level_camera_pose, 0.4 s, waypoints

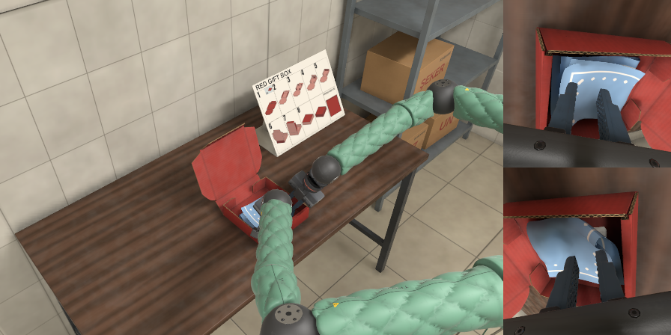R 128 1139 1060, -46 88 13, 63 43 -65, 21. L 44 1138 982, -11 88 46, -63 -42 65, 24. Base. Camera 1214, 0 68 74, 100 0 0
R532785515454588513563543435021 L511784496489588546437458565024 B500500500

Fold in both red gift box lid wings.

R535778514454588513563543435028 L512778492488588547437457565028
